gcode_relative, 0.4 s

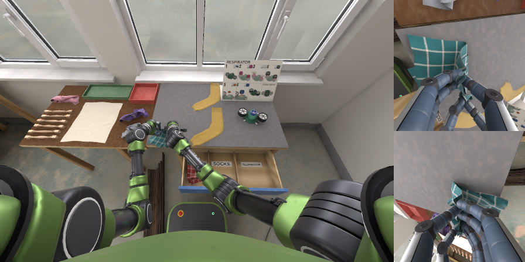R 594 178 836, 40 31 -86, -91 2 -42, 0, tips 0 -8 145, 12 4 146, -12 4 147. L 598 248 832, 39 -16 -91, 87 -26 42, 0, tips 0 8 146, 12 -3 146, -12 -3 147. Base. Head 0 57. Camera 103 2 1601, 54 0 -84, 0 -100 0

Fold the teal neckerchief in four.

T1 G91 G1 X-15.4 Y2.3 Z-12.4 A-0.1 B-2.0 C-1.1 S0.0
T2 G91 G1 X-15.4 Y2.8 Z-15.0 A-0.2 B-2.0 C-1.1 S0.0
